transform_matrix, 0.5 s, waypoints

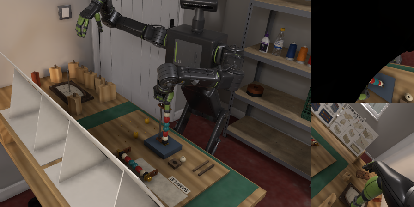R 417 -365 402, 0 0 -100, 100 0 0, 96, tips 15 -12 123, 21 106 124, 4 106 125, -13 107 122, -28 104 102. L 505 160 220, 0 0 -100, 78 62 0, 20, tips 17 -22 106, 17 -71 107, 6 -43 72, -10 -41 63, -22 -40 56. Base. Camera 1345 712 817, -70 -51 -50, -61 79 5
right matrix: 0.000 1.000 -0.002 0.417 1.000 0.000 0.001 -0.365 0.000 -0.002 -1.000 0.402; gripper: 0.096; thumb: 0.015 -0.012 0.123; index: 0.021 0.106 0.124; middle: 0.004 0.106 0.125; ring: -0.013 0.107 0.122; little: -0.028 0.104 0.102
left matrix: -0.621 0.784 0.004 0.505 0.784 0.621 -0.002 0.160 -0.004 0.002 -1.000 0.220; gripper: 0.020; thumb: 0.017 -0.022 0.106; index: 0.017 -0.071 0.107; middle: 0.006 -0.043 0.072; ring: -0.010 -0.041 0.063; little: -0.022 -0.040 0.056
base: 0.000 0.000 0.000

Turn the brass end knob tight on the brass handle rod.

right matrix: 0.000 1.000 -0.002 0.417 1.000 0.000 0.000 -0.365 0.000 -0.002 -1.000 0.402
left matrix: -0.971 0.238 0.010 0.505 0.238 0.971 0.006 0.162 -0.008 0.008 -1.000 0.219; gripper: 0.019; thumb: 0.017 -0.023 0.106; index: 0.017 -0.072 0.107; middle: 0.006 -0.043 0.073; ring: -0.010 -0.041 0.065; little: -0.022 -0.040 0.059
